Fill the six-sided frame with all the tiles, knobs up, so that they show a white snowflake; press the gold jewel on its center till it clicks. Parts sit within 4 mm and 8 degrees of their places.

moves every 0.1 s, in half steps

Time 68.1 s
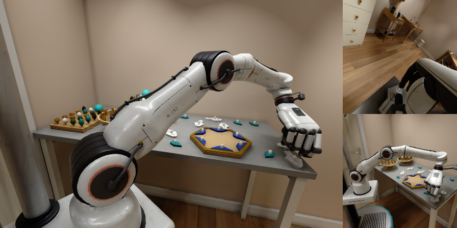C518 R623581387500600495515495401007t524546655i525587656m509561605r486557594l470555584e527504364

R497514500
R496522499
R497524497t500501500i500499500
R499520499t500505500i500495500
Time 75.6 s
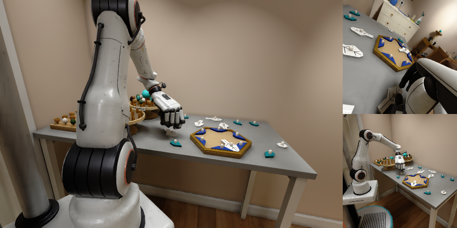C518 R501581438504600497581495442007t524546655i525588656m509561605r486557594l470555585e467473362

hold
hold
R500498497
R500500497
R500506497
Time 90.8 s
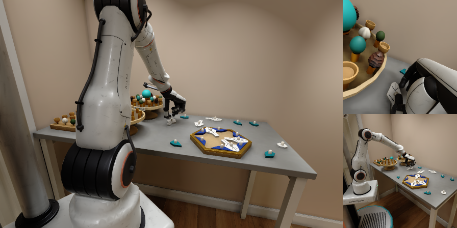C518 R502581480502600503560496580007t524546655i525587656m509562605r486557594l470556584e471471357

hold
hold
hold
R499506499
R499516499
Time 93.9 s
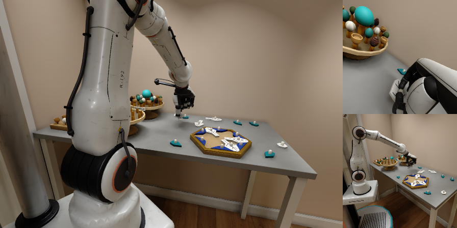C518 R513572465501600504520496598000t524551654i526582656m509562597r486558587l470557578e474466342

R522500466500472503500
R525498463501470501500
R527498460500466500500
R530496457500462500500
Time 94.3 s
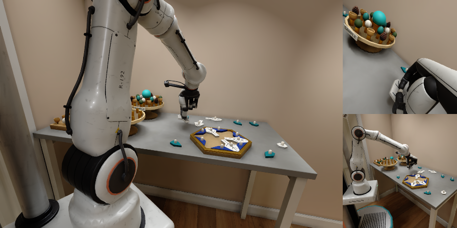C518 R518573457500600504496496600000t524551654i526582656m509562597r486558587l470557578e476466341

R532498455501462501500
R530498454501462501500
R530500454499462501500
R530500454497462500500
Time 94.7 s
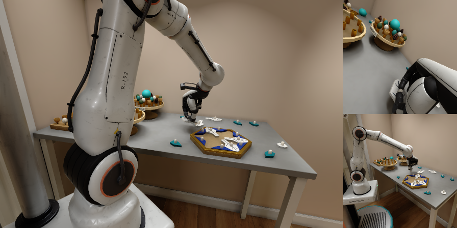C518 R525572448499600505468495595000t524551654i526582656m509562597r486558587l470557578e481467341

R530500454499462501500
R530502454499462501500
R531502453497462500500
R531502453497462500500
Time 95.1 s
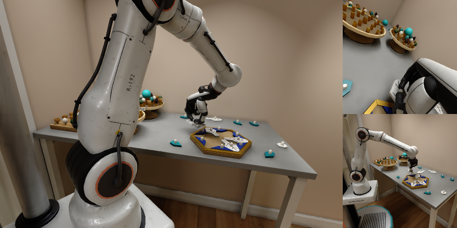C518 R532572438498600505443495582000t524551654i526582656m509562597r486558587l470557578e487469344

R531500453496462502500
R530502454496462502500
R527506454497462500500
R526512456497464500500
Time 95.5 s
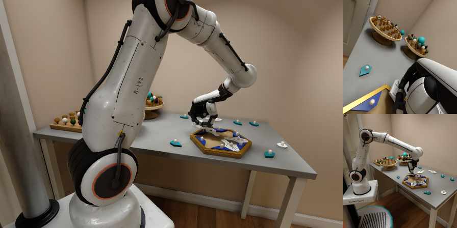C518 R538573429497600505422494563000t524551654i526582656m509562597r486558587l470557578e494472347

R523520464494470500500
R518528473494478500500
R507530484
R501524493
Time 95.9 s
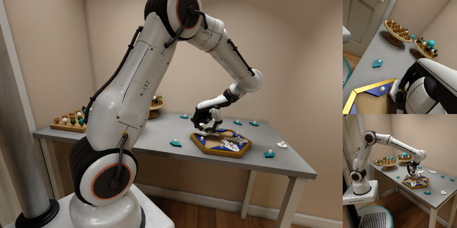C518 R541579424496600503415495552000t524551654i526582656m509562597r486558587l470557578e500475350

hold
hold
R499498499
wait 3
R499498499
hold
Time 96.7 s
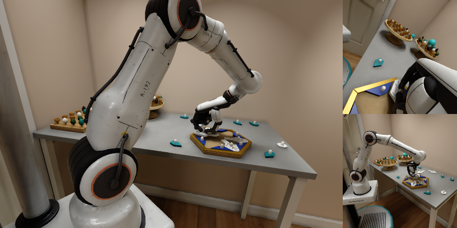C518 R541580425496600502415496552000t524551654i526582656m509562597r486558587l470557578e500476350

hold
R496504499499502499500
R496508499497506497500
R497510497
R498512496
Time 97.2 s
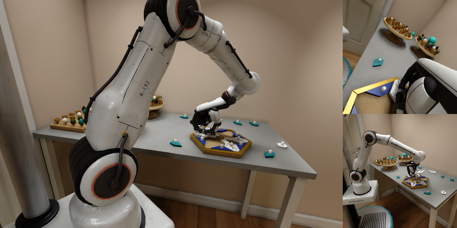C518 R540581425497600500416497555000t524551654i526582656m509562597r486558587l470557578e500475350

R496512499500500500500
R496510502t501501500i500499500
R497506500
R499504499t500499500i500501500
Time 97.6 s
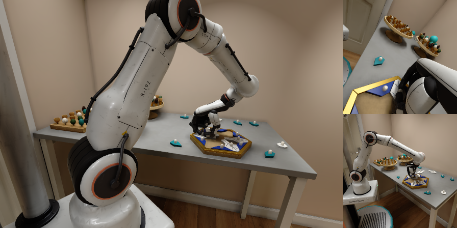C518 R540584425497600500416498555000t524550654i526582656m509562597r486558587l470557578e500476351

Rt500499500i500502500
Rt500498500i500503500
Rt500497500i500503500
Rt499497500i499503500
R499498499t499497500
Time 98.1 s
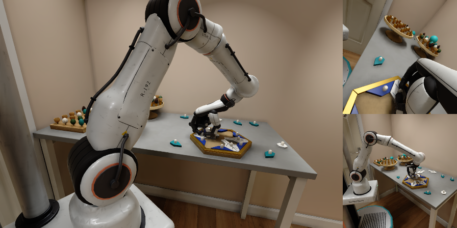C518 R540584425497600500416498555004t524548653i526585655m509562597r486558587l470557578e500476351

R499488499t500497501
R496476499
R487462505500502500500t501500501m500500503r500500503l500499502
R473452513m500499504
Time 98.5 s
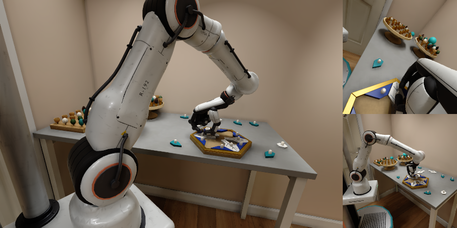C518 R539580425497600500417497555007t524546654i525586656m509562598r486558587l469557579e498475350

R452450527500504500500i500501501m500499505r500500503l500500502
R432454540500508500500m500500503r499500503l500500502
R419458547501510501500m500500503l500500502
R412462549501510501500m500501503r500500503l501500502
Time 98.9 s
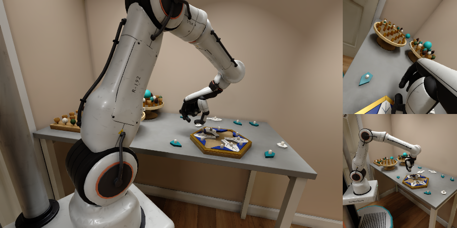C518 R525570433497600500420498559007t525546655i525587657m509561603r486558591l469556582e490471348

R411464550503510500500l501500502
R409466552503510500500
R408466553503510500500l500499502
R411468550504510501500
